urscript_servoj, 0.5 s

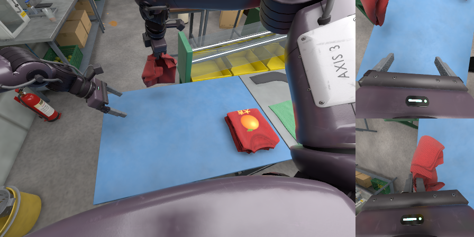R joints 122 5 -126 64 -57 23 55, 687 -43 288, 40 7 -91, -90 -14 -41, 7. L joints 115 52 -123 101 -41 29 68, 531 137 190, 9 -57 -82, -99 -15 0, 110. Torso joints 724. Base. Camera 126 -14 622, 54 -12 -83, -22 -98 0
servoj([2.1223, 0.0893, -2.1937, 1.1129, -0.9988, 0.4080, 0.9615]) # right
rq_move(238) # right
servoj([2.0006, 0.9024, -2.1494, 1.7662, -0.7134, 0.5049, 1.1797]) # left
rq_move(1) # left
set_torso([0.724])
set_base([0.000, 0.000, 0.0000])

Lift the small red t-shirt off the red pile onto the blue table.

servoj([2.1190, 0.0908, -2.1933, 1.1180, -0.9963, 0.4026, 0.9637]) # right
servoj([1.9928, 0.9033, -2.1488, 1.7669, -0.7103, 0.4994, 1.1768]) # left
set_torso([0.756])
set_base([0.000, 0.000, 0.0003])
